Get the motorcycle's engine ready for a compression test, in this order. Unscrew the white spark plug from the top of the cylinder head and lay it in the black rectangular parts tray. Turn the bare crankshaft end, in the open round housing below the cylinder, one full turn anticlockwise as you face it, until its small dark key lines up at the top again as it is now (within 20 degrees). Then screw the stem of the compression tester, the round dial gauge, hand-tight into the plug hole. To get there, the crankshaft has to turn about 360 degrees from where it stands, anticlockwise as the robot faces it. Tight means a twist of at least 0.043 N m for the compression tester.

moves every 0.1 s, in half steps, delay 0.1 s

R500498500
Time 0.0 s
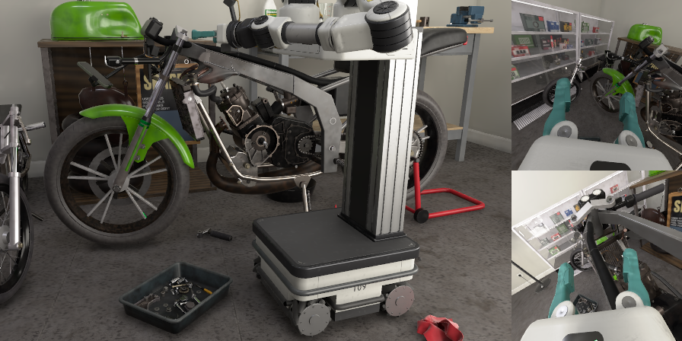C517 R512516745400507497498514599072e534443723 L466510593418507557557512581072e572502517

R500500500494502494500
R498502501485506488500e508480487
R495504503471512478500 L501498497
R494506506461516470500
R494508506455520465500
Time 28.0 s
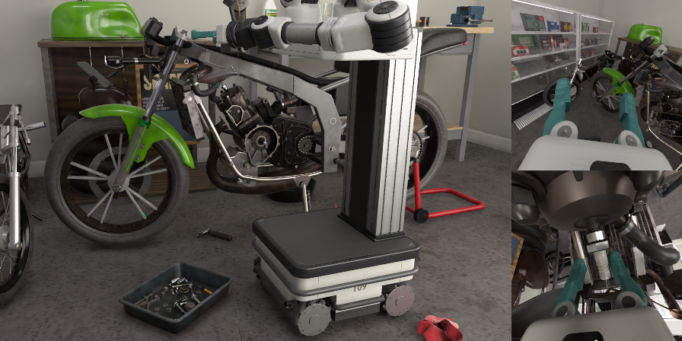C517 R458563758447584487529504404033e491461712 L466510592418507557557512581072e572502517

R524482525504504502500 L501500502
R531478525 L503498505
R536476526
R534478526
R525484524
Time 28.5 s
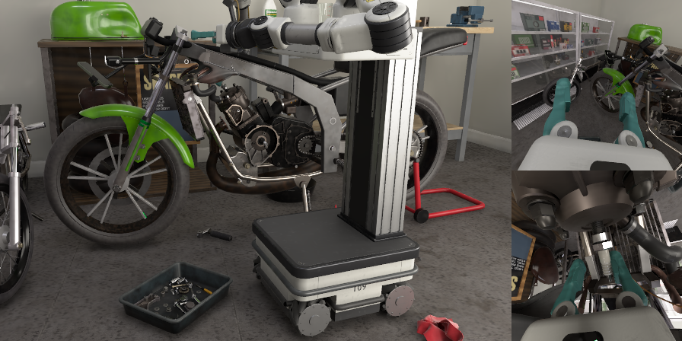C517 R462560760445583492524507403035e493458712 L466510592418507557557512581072e572502517

R515490523503500498507 L501498502
R510492522 L502498499
R509492521504500499500 L503498501
R510492522504500499500
hold
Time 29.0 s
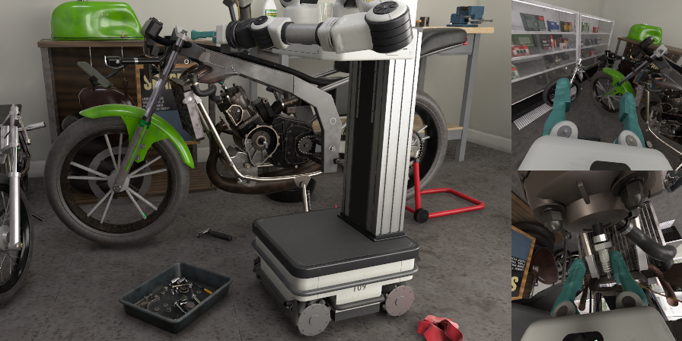C517 R464559760445583491525505403035e493458713 L466510592418507557557512581072e572502517

hold
R513496498498490497500e504498502
R517500475492478495500e503498501 L502498503
R524500456488470493500
R522498445484472494500
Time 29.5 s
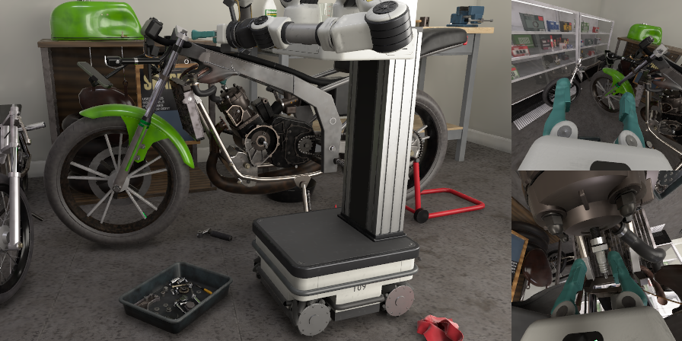C517 R466559756449584481535501406032e494457713 L466510593418507557558512581072e572502517

R507500455490480495500
R491508468
R481514467
R477518465
R479516468
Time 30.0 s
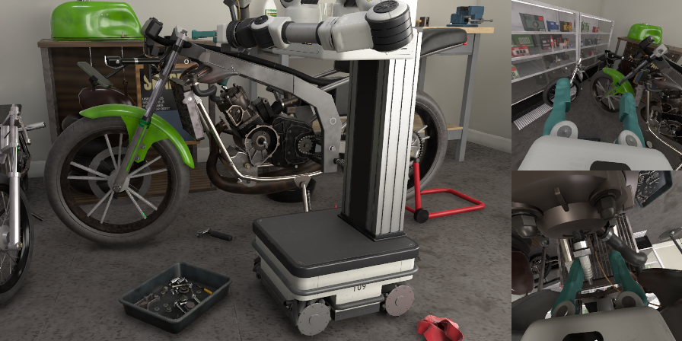C517 R465560752452584475542497410035e492458712 L466510593418507557557512581072e572502517

R480516470
hold
L500498500
hold
hold
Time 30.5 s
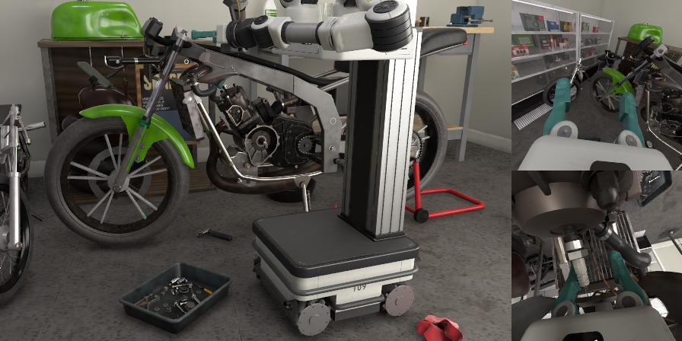C517 R462563750453584473543496410034e491460711 L466510593418507557557512581072e572502517

L502500496
R498502497501506502500
R488502522508518505500
R483498547513526506500
R479494564516530506500
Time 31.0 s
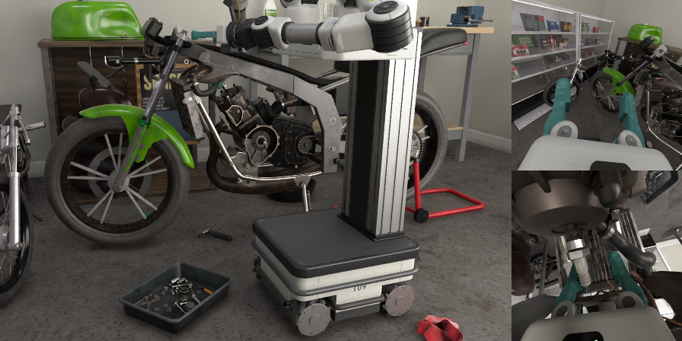C517 R460563752450584478538499407032e491460711 L466510592418507557557512581072e572502517

R488490555513524506500 L501498502
R505488533509514503500
R517484522
R527480523503502501500
R533476524
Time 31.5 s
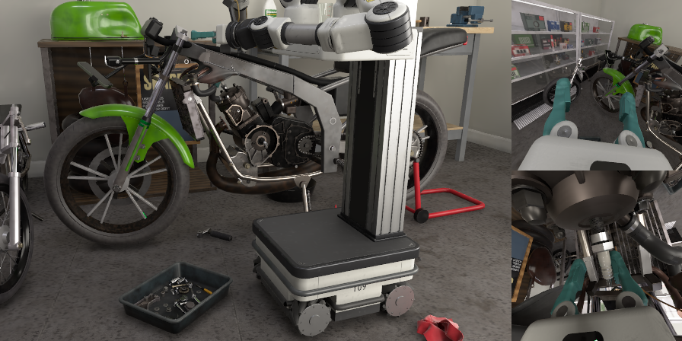C517 R459561759446584491526506404034e492460712 L466510592418507557557512581072e572502517

R535476525
R529480522
R519486521
hold
R508492519503500501507
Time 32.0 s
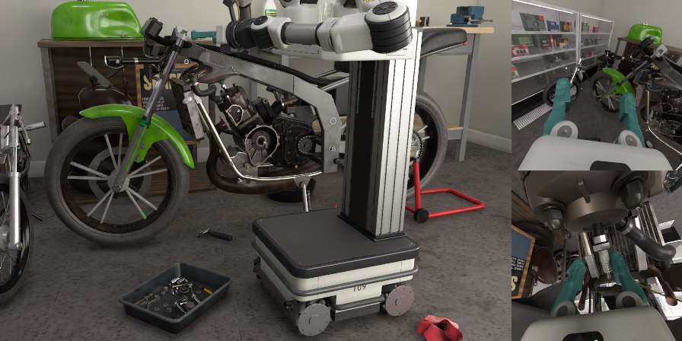C517 R464559760445583490525505403035e493457713 L466510592418507557557512581072e572502517

hold
R503496519504502499500
L499498503
hold
hold
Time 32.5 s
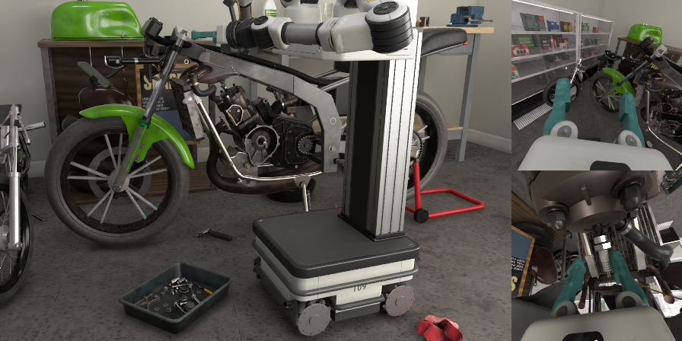C517 R464558760446583490526505404035e493457713 L466510592418507557557512581072e572502517

R505500497499492498500
R509504473492480495500e501500502
R515502454487474494500
R518500447484474494500
R509500458491482497500
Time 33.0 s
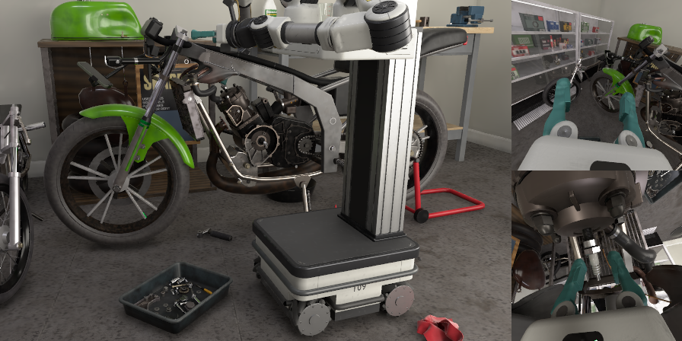C517 R467559754451584477539498408033e493457712 L466510593418507557557512581072e572502517

R494508473494490499500
R483514470
R476520468
R476518468
R479516471
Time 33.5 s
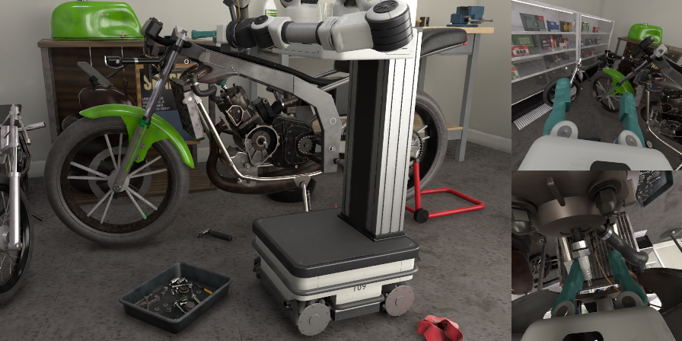C517 R464561751452584475542497409034e492458712 L466510593418507557557512581072e572502517

R487512477
R496506486
hold
hold
R503500493
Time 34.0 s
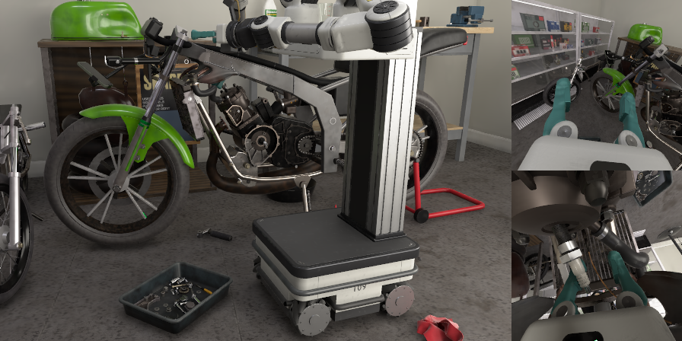C517 R461563748452584473543496410033e491460711 L466510593418507557557512581072e572502517

hold
hold
R494500520506512501500
R486498545512522504500
R482496564516528506500
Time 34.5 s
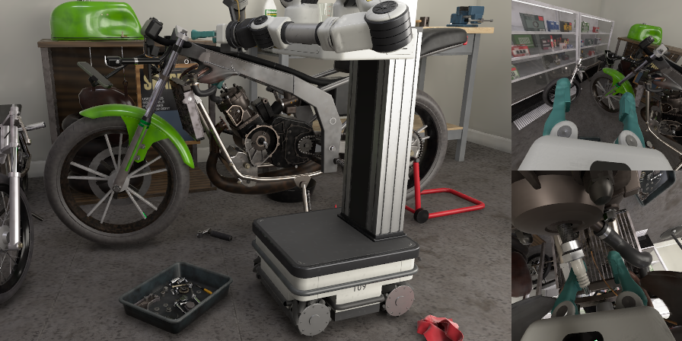C517 R460563751451584477540498408032e491460711 L466510593418507557557512581072e572502517

R486494562514528507500
R500490543510520505500
R514486522
R524482515
R526482514
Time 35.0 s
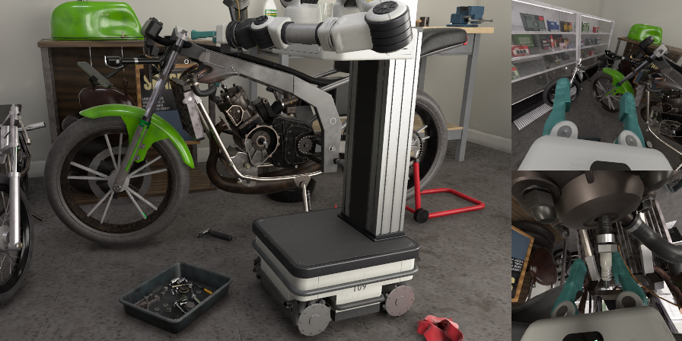C517 R459561760446583491525506403033e492460712 L466510592418507557557512581072e572502517

R529480515 L503498501
R527482516
R519486514
R512490514
hold
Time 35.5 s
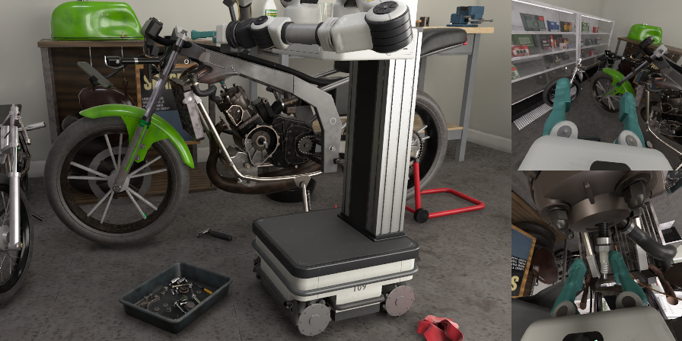C517 R465558761446583491525506403034e494457713 L466510592418507557557512581072e572502517

hold
hold
R496502505
L500500500
hold
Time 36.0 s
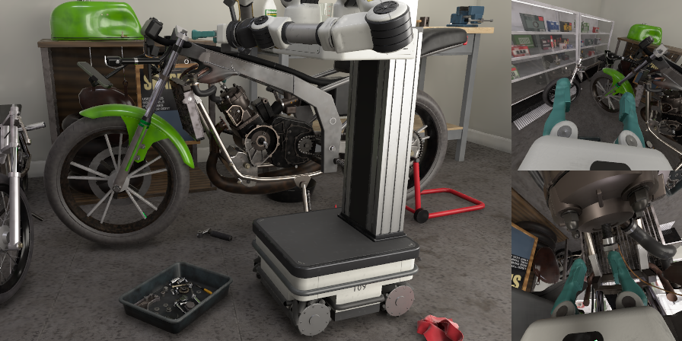C517 R466557762446584491525506403033e494457713 L466510593418507557557512581072e572502517

hold
L500498500
hold
hold
R495508477496490498500
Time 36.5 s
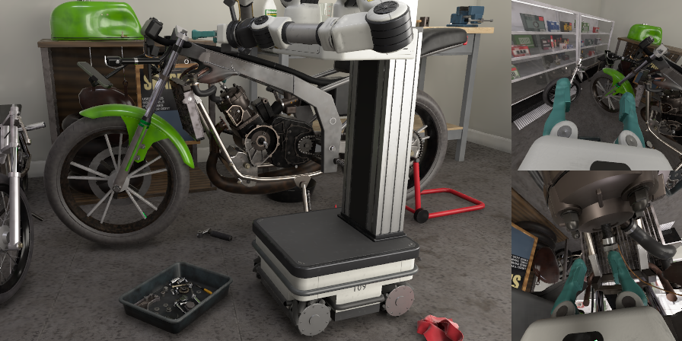C517 R466557762446584491525506403033e494457713 L466510593418507557557512581072e572502517

R499510455490480495500
R508508440485472495500
R516502444485474495500
R509502458491482497500
R493508471
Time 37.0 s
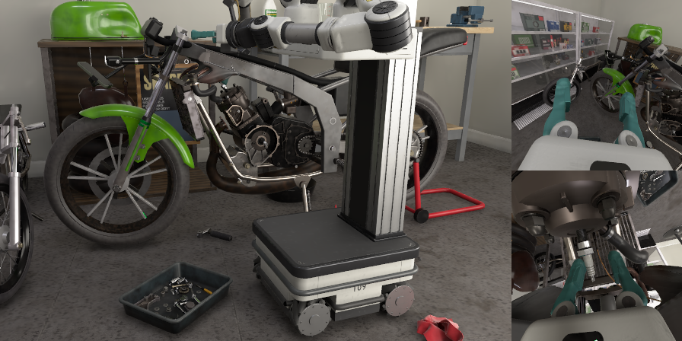C517 R467559753451584476541498409034e493457712 L466510593418507557557512581072e572502517

R484516472
R480518470 L501500494
R480516473
R479518471
R482516473
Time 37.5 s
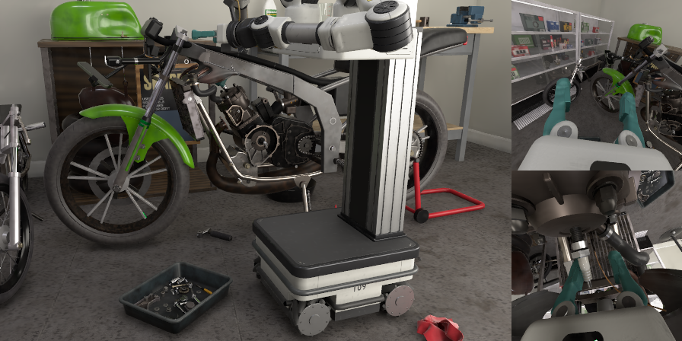C517 R463561751452584475542497409034e491459711 L466510593418507557557512581072e572502517

Re502504503
hold
R501502483
hold
hold
R491502508504510502500 L502500496
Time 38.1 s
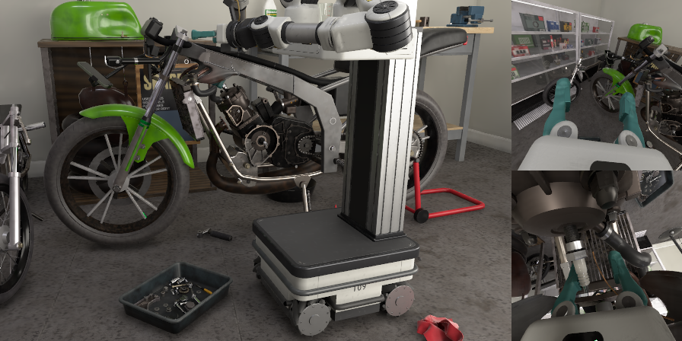C517 R462562750452584474543496410034e491459711 L466510593418507557557512581072e572502517

R484500534510520505500
R480498556514528507500
R484494563514528507500
R498492544510520505500 L501498502
R514486525 L502498499
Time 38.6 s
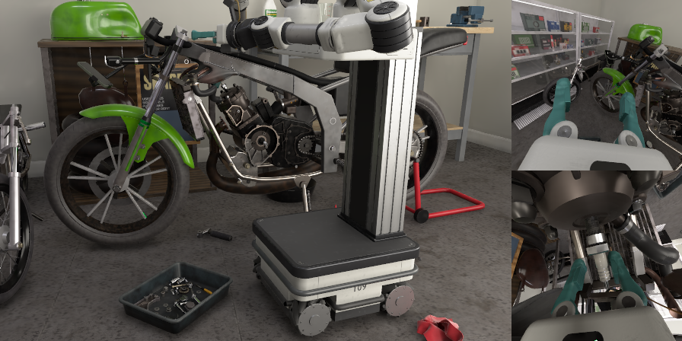C517 R458562758447584487530504405033e492461712 L466510593418507557557512581072e572502517

R523482521
R533478524 L502496503
R535476525
R535478525
R527482523
